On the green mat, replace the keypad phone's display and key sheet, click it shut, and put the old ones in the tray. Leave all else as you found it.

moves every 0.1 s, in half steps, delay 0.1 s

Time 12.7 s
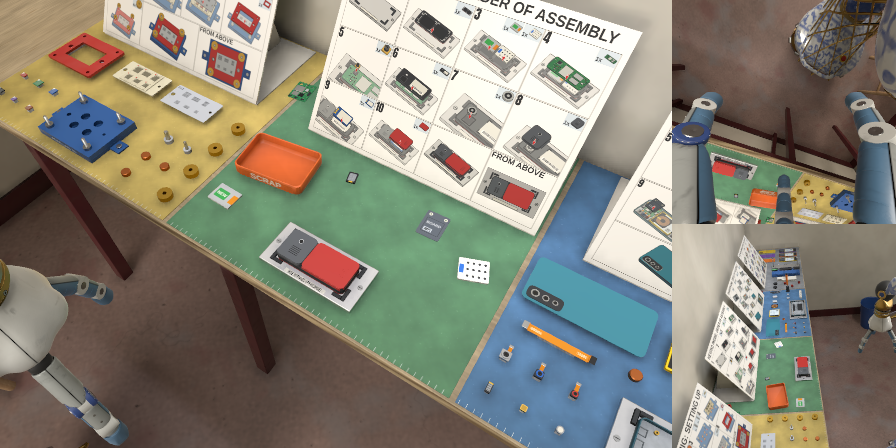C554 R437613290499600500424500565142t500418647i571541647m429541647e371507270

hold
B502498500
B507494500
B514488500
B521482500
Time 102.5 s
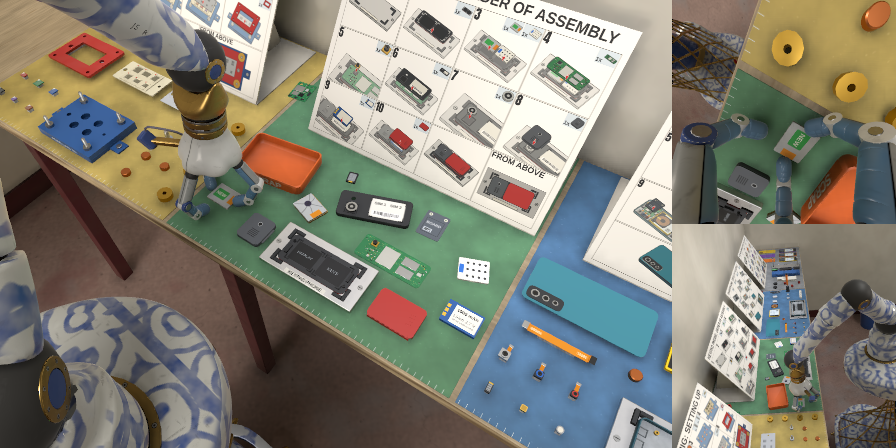C554 R452658376492599490558512581045t500473633i528516633m472516633e430533338

hold
hold
R501492498
R503482499
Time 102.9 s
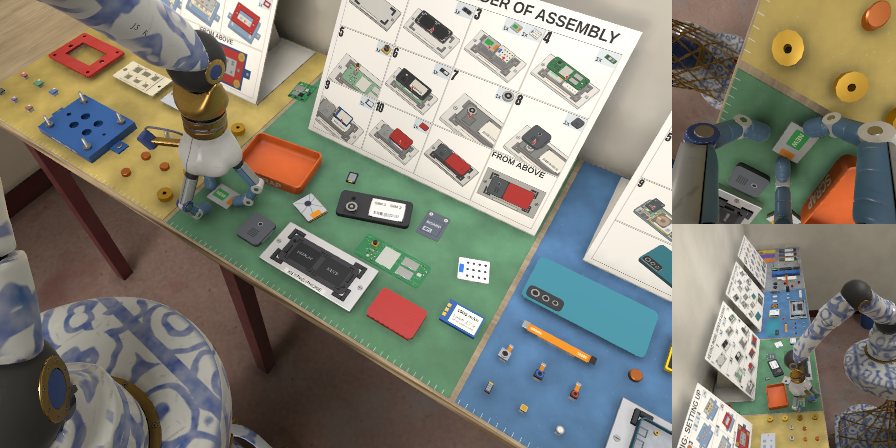C554 R452658376492599490558512581043t500475632i528515633m472514632e430533338

R506470494
R515462486
R531470473
R548482460
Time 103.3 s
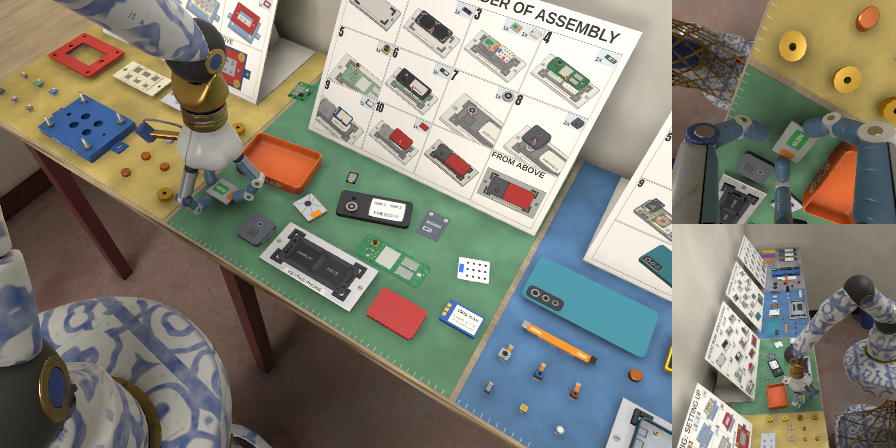C554 R454652374492599491558512581043t500475632i528515633m472514632e430529335

R563490446498498499500
R572492438
R576492435500498500500
R574494433500498500500
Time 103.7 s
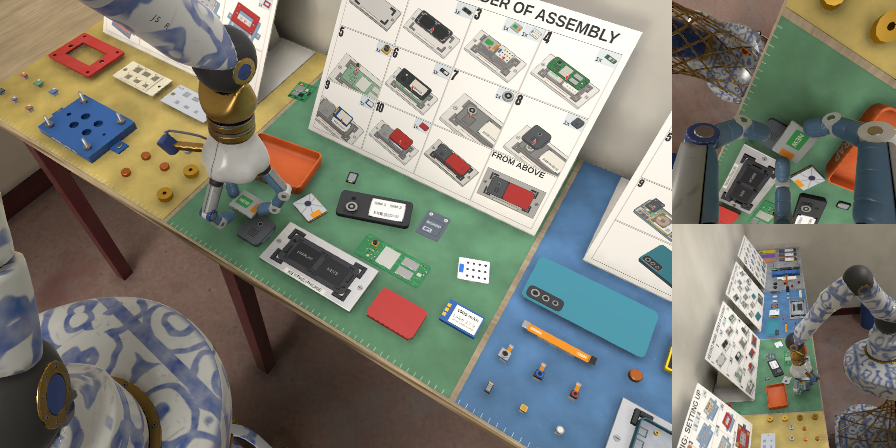C554 R468649362492599490557512581043t500475632i528515633m472514632e440524329

R571494436e533490484
R564496444498498499500
R551508457498498499500
R537518468
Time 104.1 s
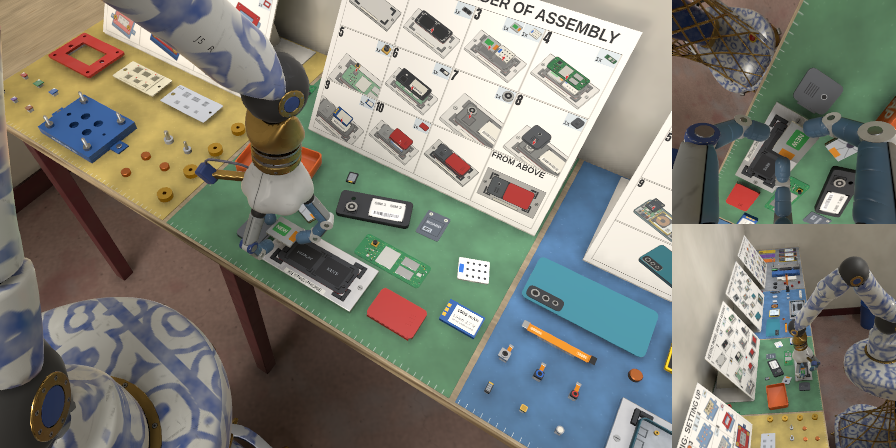C554 R482648349492599491556512582043t500475632i528515633m472514632e447522326

R519522483
R506520494
R501512498
R500504500
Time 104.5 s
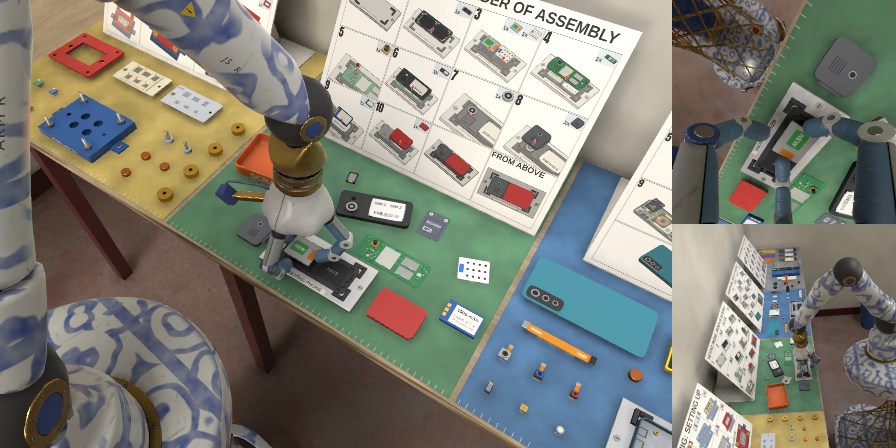C554 R486652346492599490555513582043t500475632i528515633m472514632e450524328

hold
hold
R501504503500498500500
R501510504
R501512504
